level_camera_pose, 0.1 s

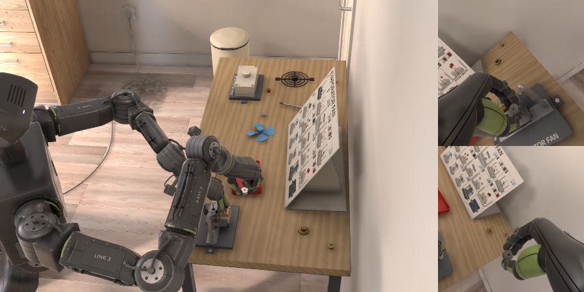R -6 1045 1033, 0 100 0, 90 0 43, 11, tips 14 35 125, 24 61 125, 6 61 125, -10 43 56, -22 42 51. L -105 1239 1135, 0 100 0, -98 0 18, 17, tips 16 -31 124, 24 -64 125, 6 -63 125, -10 -40 62, -21 -39 57. Base. Camera 2193, -4 65 76, 100 7 0
R498761508500600500590500543011t500500500i500500500m500500500r500500500l500500500 L474810534500600500402500518017t500500500i500500500m500500500r500500500l500500500 B500500500

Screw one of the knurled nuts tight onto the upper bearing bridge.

R499761508500600500590500543000t501510497i499494498m500496499 L473810533500600500401500488012t499499500i500505500m500504500r500500504l500500503
